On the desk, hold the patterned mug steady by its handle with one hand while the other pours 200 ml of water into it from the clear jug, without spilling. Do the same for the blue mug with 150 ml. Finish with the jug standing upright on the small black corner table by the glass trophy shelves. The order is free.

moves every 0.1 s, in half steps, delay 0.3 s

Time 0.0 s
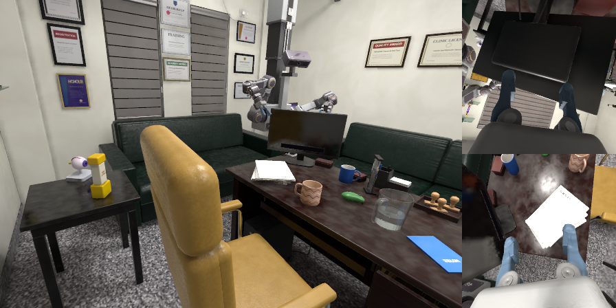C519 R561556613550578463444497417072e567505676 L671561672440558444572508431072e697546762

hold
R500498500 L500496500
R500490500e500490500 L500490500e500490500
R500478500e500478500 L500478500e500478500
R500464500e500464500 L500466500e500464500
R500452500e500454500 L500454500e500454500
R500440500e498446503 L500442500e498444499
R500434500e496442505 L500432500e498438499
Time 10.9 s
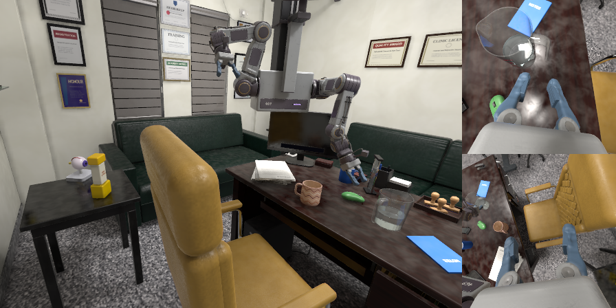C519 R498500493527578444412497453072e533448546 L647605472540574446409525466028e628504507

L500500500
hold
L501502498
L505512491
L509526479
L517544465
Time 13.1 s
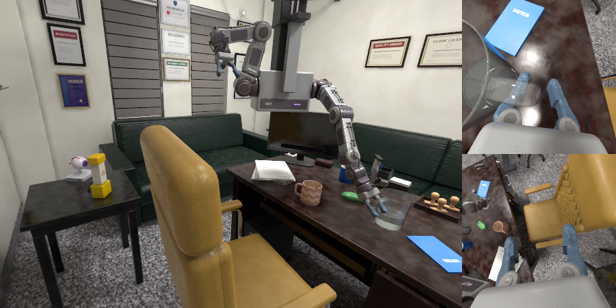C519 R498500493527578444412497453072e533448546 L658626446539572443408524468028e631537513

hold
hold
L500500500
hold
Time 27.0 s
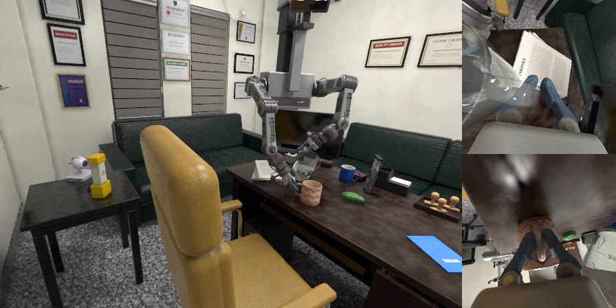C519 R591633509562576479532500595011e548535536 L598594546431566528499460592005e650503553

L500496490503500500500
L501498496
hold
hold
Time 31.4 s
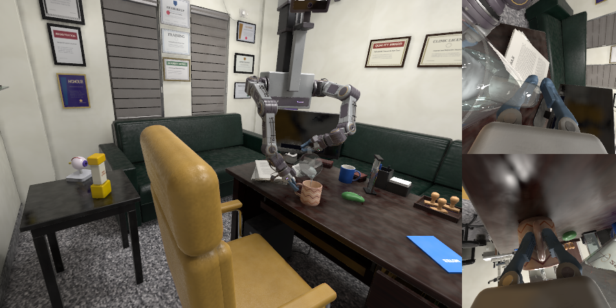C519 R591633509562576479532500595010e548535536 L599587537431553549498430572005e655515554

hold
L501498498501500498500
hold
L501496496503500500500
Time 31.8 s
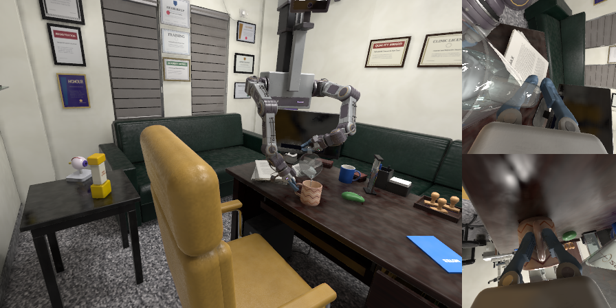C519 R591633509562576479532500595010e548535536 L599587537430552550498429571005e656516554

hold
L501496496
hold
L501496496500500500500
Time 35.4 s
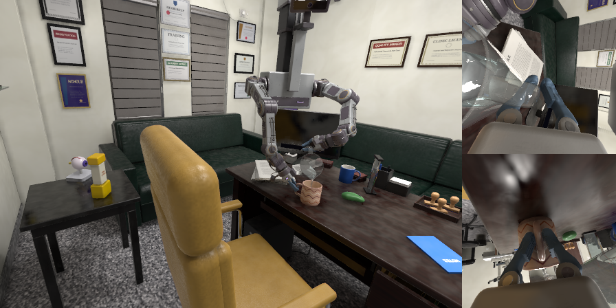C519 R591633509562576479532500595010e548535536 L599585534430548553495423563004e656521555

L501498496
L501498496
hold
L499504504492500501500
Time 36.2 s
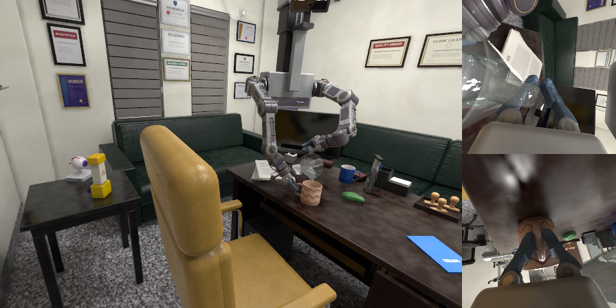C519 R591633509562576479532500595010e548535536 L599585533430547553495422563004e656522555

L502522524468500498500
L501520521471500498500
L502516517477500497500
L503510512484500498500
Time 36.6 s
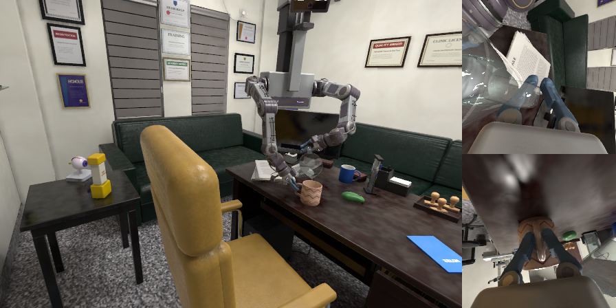C519 R591633509562575479532500595010e548535536 L598588538430556544495434575004e654512553

hold
hold
hold
hold
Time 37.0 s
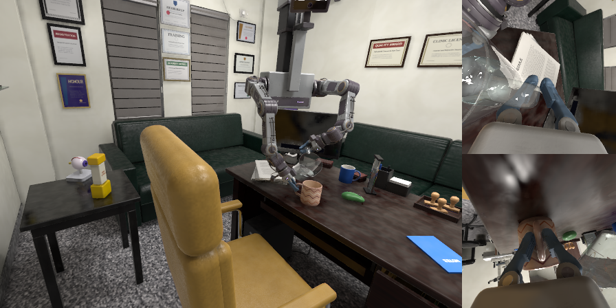C519 R591633509562575479532500595010e548535536 L598591540430561537494443582004e653508553

hold
hold
hold
hold
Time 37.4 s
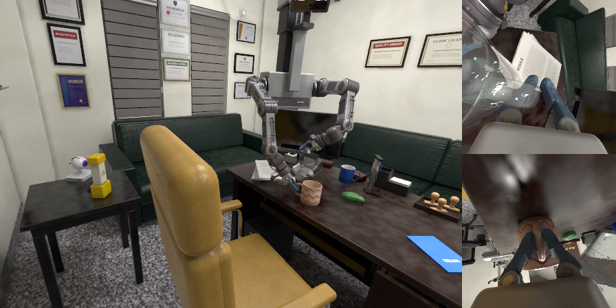C519 R591633509562575479532500595010e548535536 L599591541430562537494445583004e652507553

hold
hold
hold
hold
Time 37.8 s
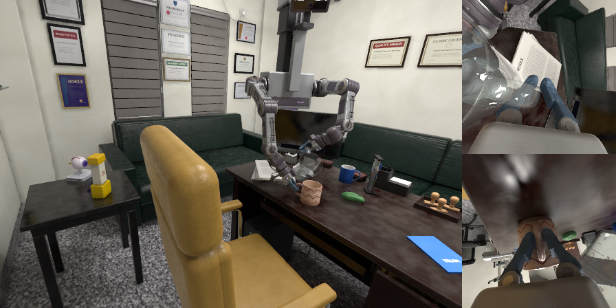C519 R591633509562576479532500595010e548535536 L599591541430562537494444583004e652507553

hold
hold
hold
hold
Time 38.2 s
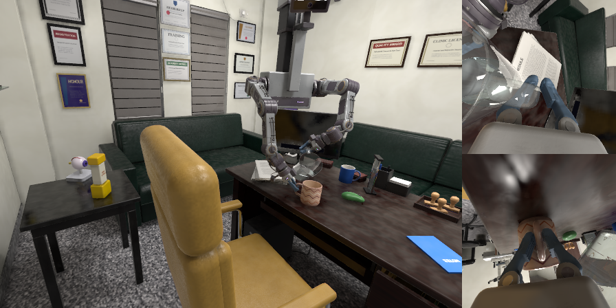C519 R591633509562576479532500595010e548535536 L599591541430562537494444583004e652507553

hold
hold
hold
R500500500500500500524 L500498500494502498500
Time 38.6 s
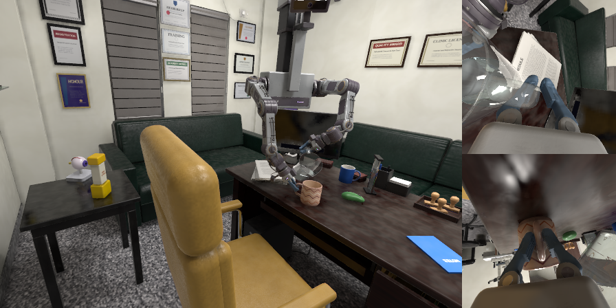C519 R591633509562576479532500595010e548535536 L599591541430562537494444583004e652507553

L500496503488502496500
L499494507479504494500
L500494513471504492500
L501492516462506491500
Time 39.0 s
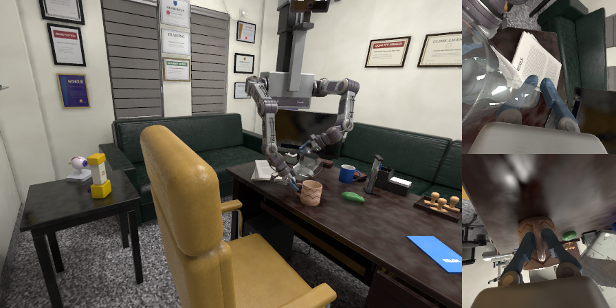C519 R591633509562576479532500595010e548535536 L599591541431563536494445584004e652506553

R498498499 L502492517456506489500
R493484502 L503490520453506489500
R484466505 L503492520452506491500
R469436511 L501490521451506495500
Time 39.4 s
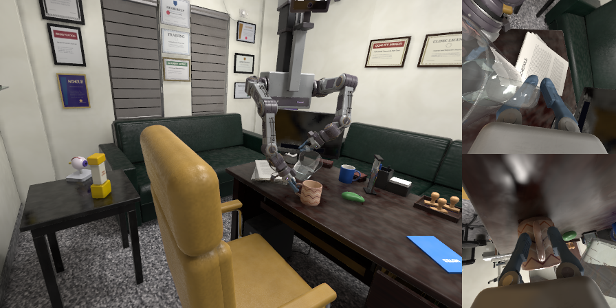C519 R591634509562576479532500595032e548535536 L598591542433569528494457590004e648500554

R456410514 L501490521451506498500e496464512
R448388515500496503500 L500486520453506502500e515474509
R449378516502490504500 L500486523454506505500
R465388513503478510500 L504482528453508509500
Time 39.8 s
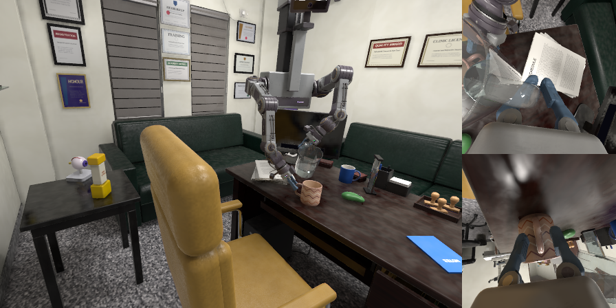C519 R589629510562575479532500595034e548530534 L599590545438578511496483598004e642490556

R483406509503468515500 L511478539454512510500
R501424506504458521500 L533470558467524510500
R509434502503456522500 L557460577479536507500
R510440500502454524500 L573454589489544504500
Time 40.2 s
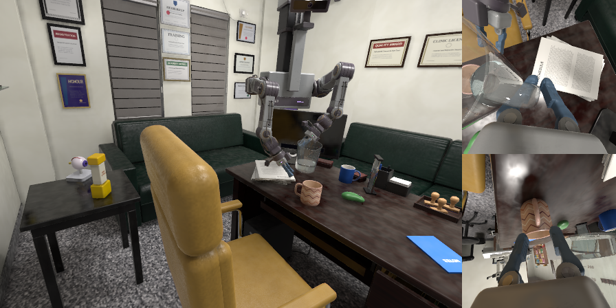C519 R581610512561578483526500596034e547507531 L599587550435576490499513599004e646487557

R508440499502454524500 L579452597495548504500
R508442499500454526500e533446526 L575454593499548502500
R510442497499454524500e523446526 L569458584499544502500
R510442497496454525500e513448523 L555466566500536500500
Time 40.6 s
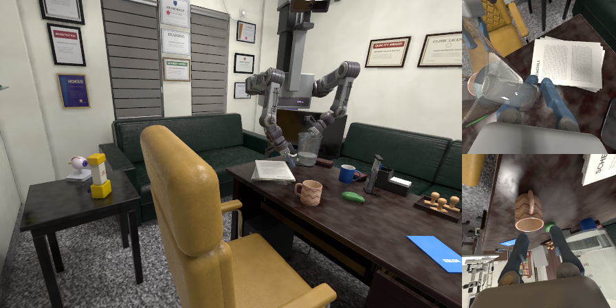C519 R582600513555584496506501600034e552498534 L606582559431572491513524596004e652485559

R510442497494454524500e507448523 L542474550499526502500
R510440497494454524500e508448526 L525484530500516500500
R510440497493454522500e512454527
R510442497491456521500e514458528
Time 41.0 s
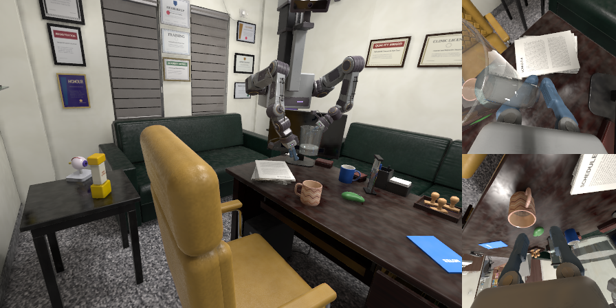C519 R583590513541591508478501598034e557487539 L618575574431572509537525589004e658476564

R510446497493458519500e514462528
R508456496492466517500e512470524 L503498500496500502500
R507466498495474514500e509478517
R504478498497484508500
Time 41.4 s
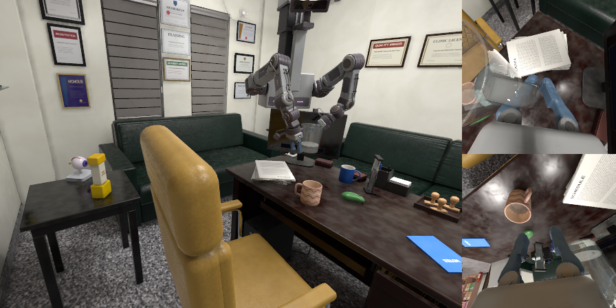C519 R585582512529595513458501591034e558482542 L620574577432572513542524588004e658475565

L500498500
hold
hold
hold
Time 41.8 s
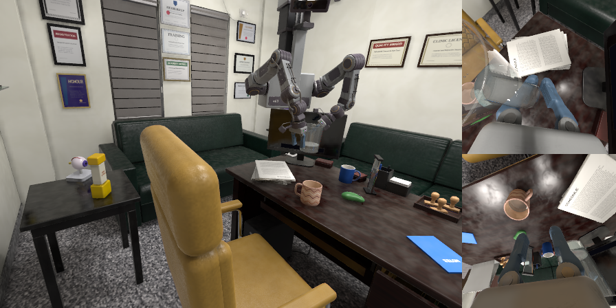C519 R586575512518597513443500582034e560477545 L620574577431572512542525588004e659475565

B501499501
B502498505
L500498497496500502500 B503496511
L501498498 B504494518
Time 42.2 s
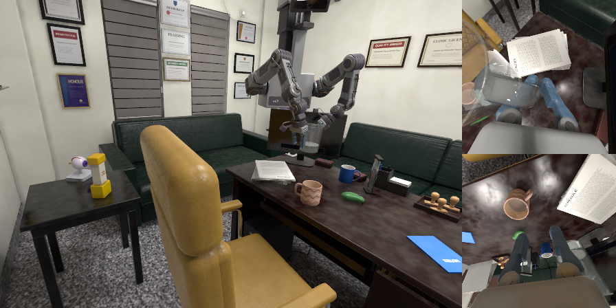C519 R586575512518597513442500582034e560477545 L620574577431572512542525588004e659475565

B505492524
B507490530
B508488536
B509486542
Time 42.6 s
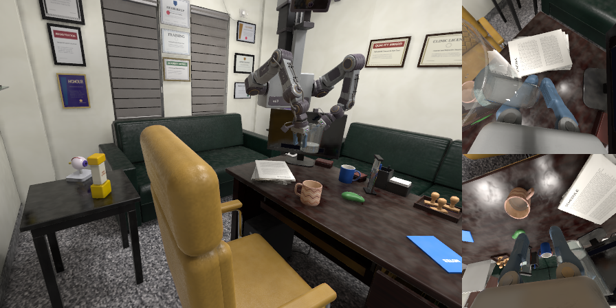C519 R588575511518597514440500580034e561477543 L620574577431572510539525589004e659476566

B511485548
B513483553
B514481557
B514480562
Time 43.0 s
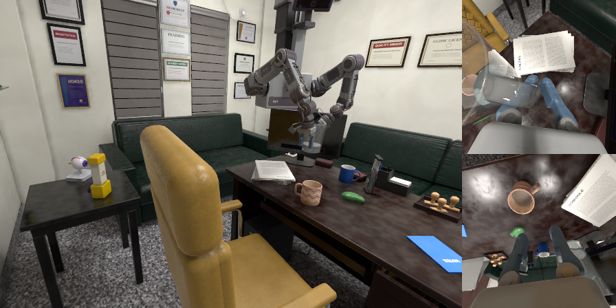C519 R594575507516597516432500573034e564477537 L620574576430572503530525592004e660476569

B515479566
B517478570
R501500498 B518476574
B519475578
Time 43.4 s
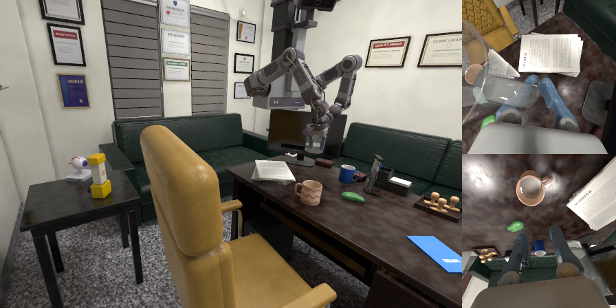C519 R606575503513597518421499561034e571477527 L620574575431571491514525596004e661476575

B519474580
B520474583
B521473585
B521472587
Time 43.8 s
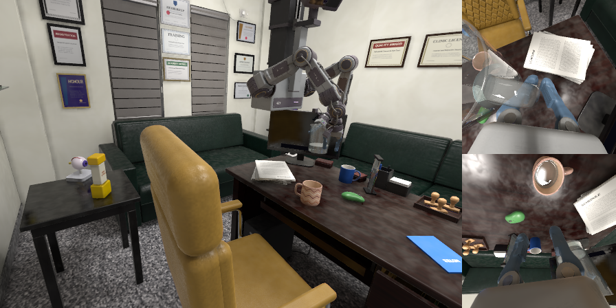C519 R624575500509597521409499540034e586477514 L620574574435572475491525596004e659476584

B521472588
B522472588
B522472589
B522472589
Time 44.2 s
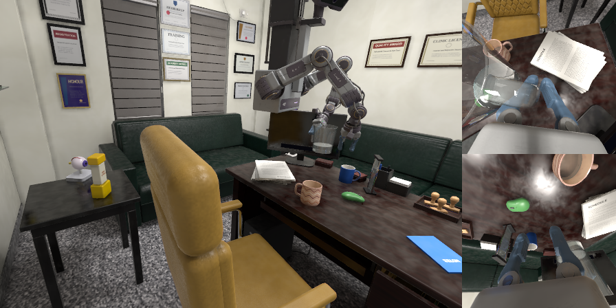C519 R640575502504597522402499520034e598477508 L621574573442572461470525592004e657476591

B522472589
B521472587
B521473586
B520473584
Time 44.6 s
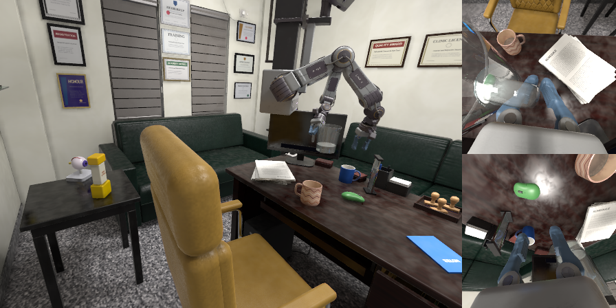C519 R661575509497597522400499491034e621477503 L622574571455572446445525579004e651476600

B520474582
B519475579
B519476576
B518477573
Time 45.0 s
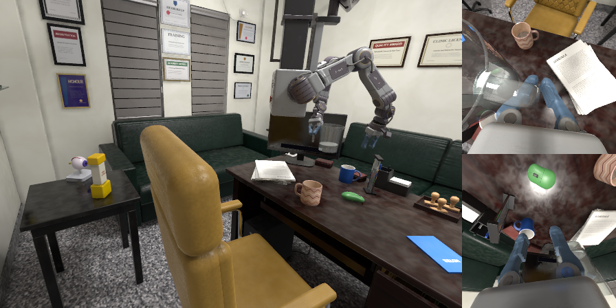C519 R675575518493597521405499469034e635477503 L623574570468572438429525565004e646476604

B516478569
B515479564
B514480560
B513482555
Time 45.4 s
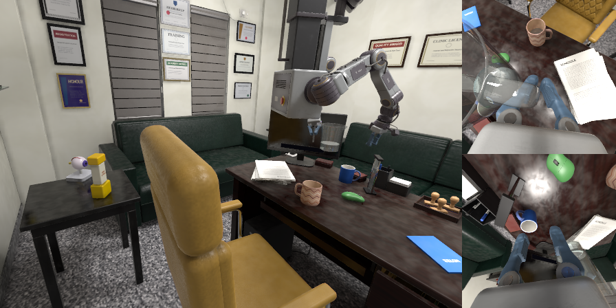C519 R686575531488597519414499449034e651477507 L624574570483572432416525548004e639476608

B512484550
B510485545
B509487540
B508489534
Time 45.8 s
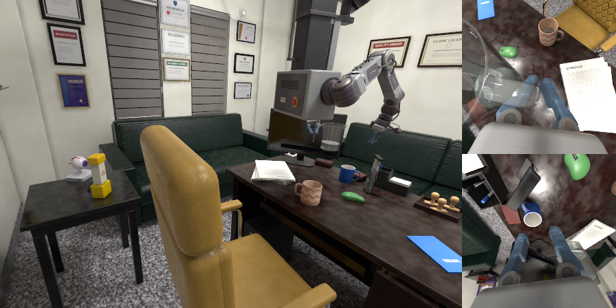C519 R693575542485597517425499434034e662477513 L625574570495572430409525532004e633476610

B506491527
B505493521
B503495515
B502497509
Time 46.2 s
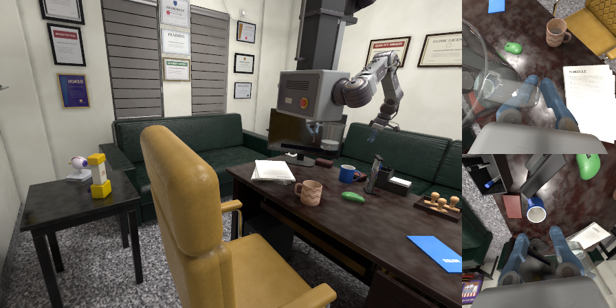C519 R697575550483597515433499426034e670477518 L626574570504571430406525521004e629476610

hold
hold
R500506503500494497500 L499512502
R501514506496486495500 L499530502500498497500
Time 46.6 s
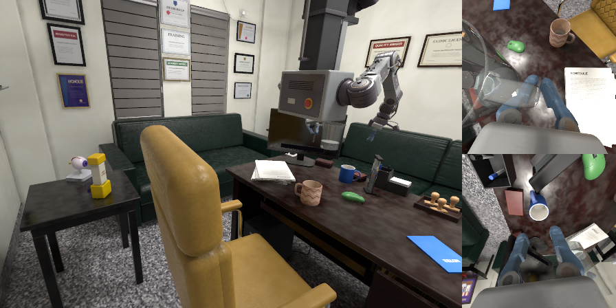C519 R698575554482597514437500423034e672477520 L626574570507572430405525517004e627476610

R501528508495476491500e499520517 L498558503501496498500
R502542514493466487500e500530523 L498578503501494498500
R502566517492460484500e504546528 L499594504501494498500
R502588517492456481500e506562532 L496598505501492498500
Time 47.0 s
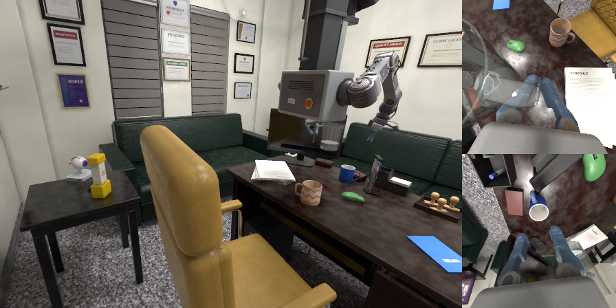C519 R698576554483598512440500420034e672479521 L626577570507571430405525516004e629480612

R502608517492456481500e510580533 L496584505
R503618515492458481500e515592527 L496566505502494497500
R502606514495466484500e511586521 L500538503
R501584511497474488500e509572515
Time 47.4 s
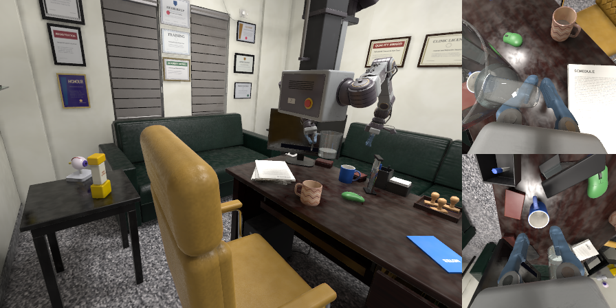C519 R698587557490599505458500409034e673487526 L625591570509572431404524513004e633497617

R501552506499484492500e504544508 L502504501
R500528503e502524504
Re502510501
hold
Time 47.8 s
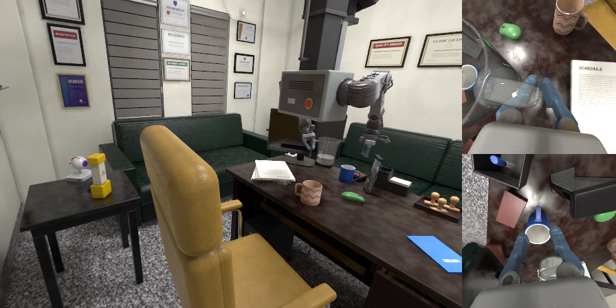C519 R698602559496600501474500403034e675498528 L625598570510572432404524511004e633502618

hold
hold
hold
hold
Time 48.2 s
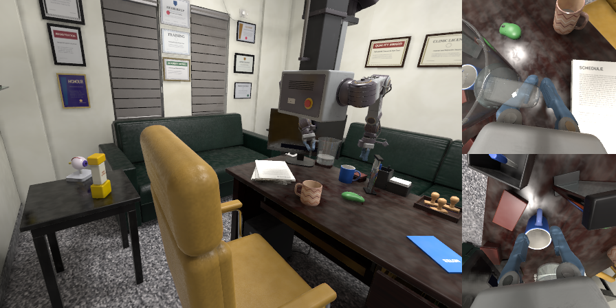C519 R698605559498600501478500402034e675501529 L625598570510572432404524511004e633502618

L499498502
hold
hold
hold
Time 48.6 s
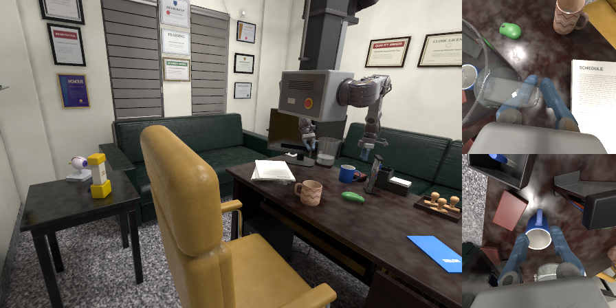C519 R698605559498600501478500402034e675501529 L625598570510572432404524511004e633502618

hold
R500516500 L500498503500502500500
R500536500498500499500e511536496 L502498504501502506500
R498562499500500497500e514560495 L504500508501504511500
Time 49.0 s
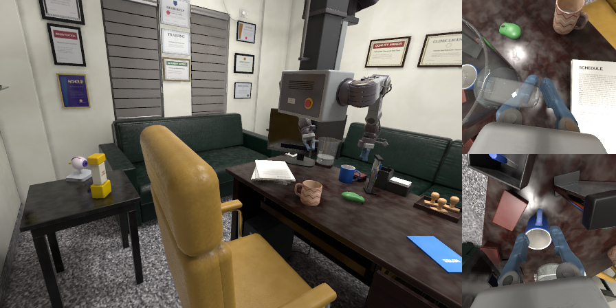C519 R698605559498600501478500402034e675501529 L625598571510572432404524512004e633502618

R498580499e516580489 L504500511502506517500
R500592497500500497500e509592489 L505500516504508521500
R498596499e498600493 L507498518505508526500
R498586499500502497500e491590493 L509498515505508529500
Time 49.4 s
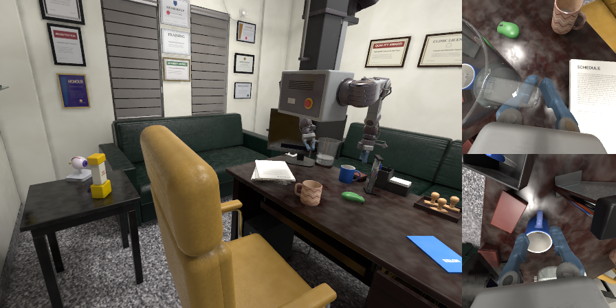C519 R698610559498600500478500402034e676505528 L625598571507573432403521512004e634501617

R498574499 L513496510506506532500
R501560498 L520494503507504533500
R500550500500500497474 L526492500507502533500
R500534500 L534490496507500533500
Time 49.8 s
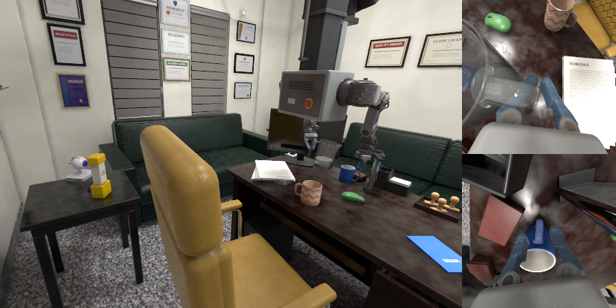C519 R698625559499600500478500403034e676523527 L626598574490574434402503518004e637498611

L540490493507498533500
L546488493507498533500
L552488492507498533500
R502500501 L553486490506500535500
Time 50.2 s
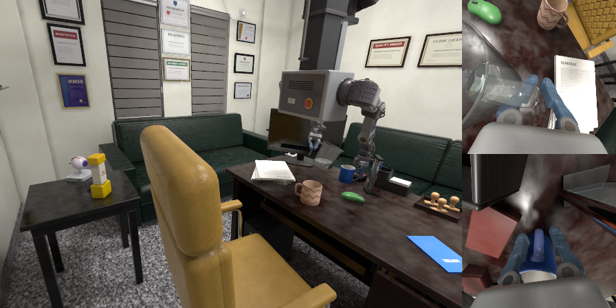C519 R698633559500600499477500403028e674531526 L630597573474573437403482519004e639497606

L553484490506500535500
L550482491507500533500
L546478493508500532500
L538478494506500528500
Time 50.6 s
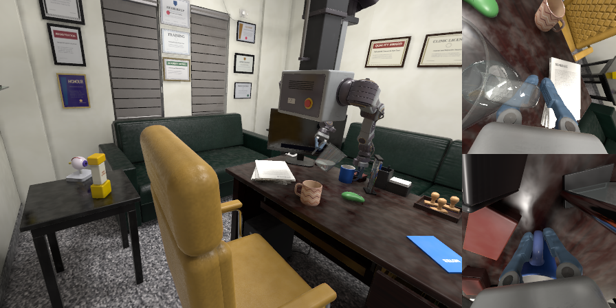C519 R698633559501600499477500403014e674531526 L636596572461569439408464517004e640498605

L531478496506498525500
L522482497503498520500
L517486498502498514500
L508490499501500508500
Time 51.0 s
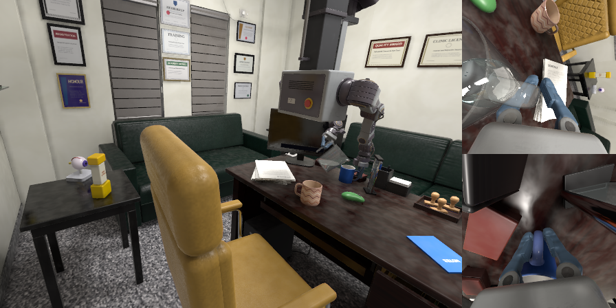C519 R698633559501600499478500403014e674531526 L644593570447562443418445516004e641503604

hold
hold
hold
hold
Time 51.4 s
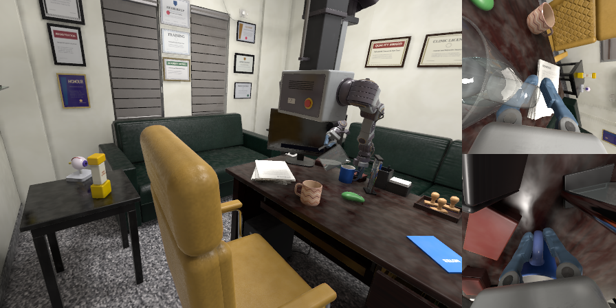C519 R698633559501600499478500403014e674531526 L646591570442558443423438514004e641505605

hold
hold
hold
hold
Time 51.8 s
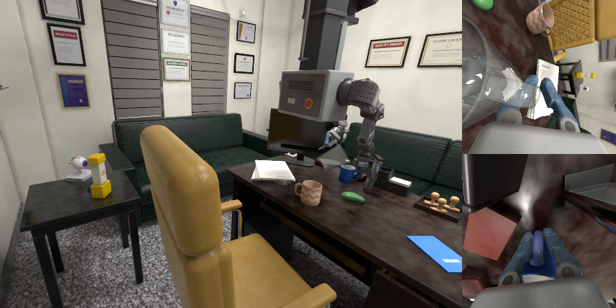C519 R698633559501600499478500403014e674531526 L646591570442558443423437514004e641505605

hold
hold
hold
hold
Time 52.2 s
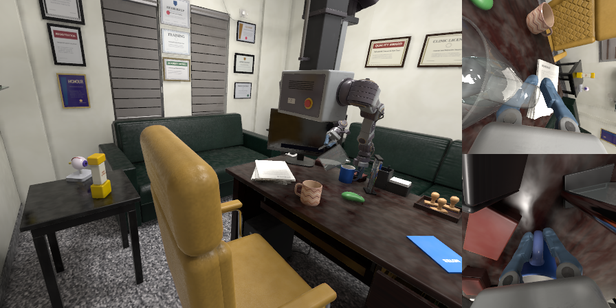C519 R698633559501600499478500403014e674531526 L646591570442558443423437514004e641505605

hold
hold
hold
hold
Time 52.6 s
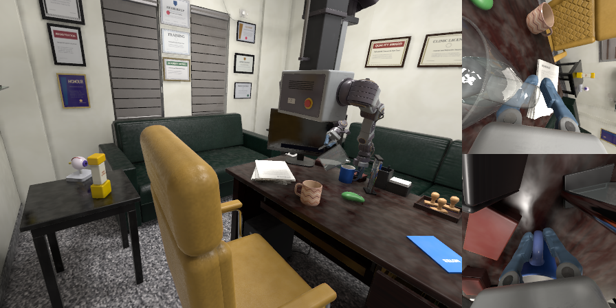C519 R698633559501600499478500403014e674531526 L646591570442558443423437514004e641505605

hold
hold
hold
hold
